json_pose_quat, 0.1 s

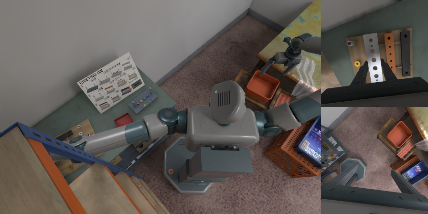R 452 -414 314, 0 0 -100, 0 -100 0, 128. L -63 954 78, -1 0 -100, 83 56 -1, 46. Base. Camera -231 247 1253, 42 4 -91, 4 -100 -3
{"right": {"position": [0.452, -0.414, 0.314], "rotation": [0.000, 1.000, 0.000, -0.001], "gripper": 0.128}, "left": {"position": [-0.063, 0.954, 0.078], "rotation": [0.006, -0.469, -0.883, 0.002], "gripper": 0.046}, "base": [0.000, 0.000, 0.000]}

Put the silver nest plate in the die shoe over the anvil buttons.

{"right": {"rotation": [-0.001, 1.000, 0.000, -0.001]}, "left": {"position": [-0.062, 0.954, 0.100], "rotation": [0.002, -0.469, -0.883, 0.001], "gripper": 0.036}}
